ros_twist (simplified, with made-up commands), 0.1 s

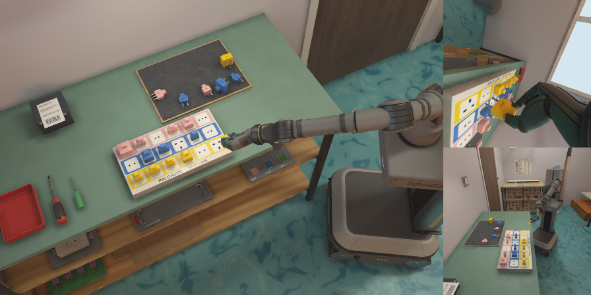R 713 136 145, 60 -60 -53, 70 71 0, 3, tips 15 27 104, 13 52 105, 5 34 53. Base. Camera 608 941 1415, 8 -51 -85, -99 -11 -3

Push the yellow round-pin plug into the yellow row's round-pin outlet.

twist: {linear: {x: 0.003, y: 0.004, z: -0.003}, angular: {x: 0.00, y: 0.00, z: 0.00}}
gripper: {position: 0.000}
thumb: {thumb_x: 0.000, thumb_y: 0.000, thumb_z: 0.000}
index: {index_x: 0.000, index_y: 0.000, index_z: 0.000}
middle: {middle_x: 0.000, middle_y: 0.000, middle_z: 0.000}
cmd_vel: {linear: {x: 0.096, y: 0.269}, angular: {z: -0.37}}
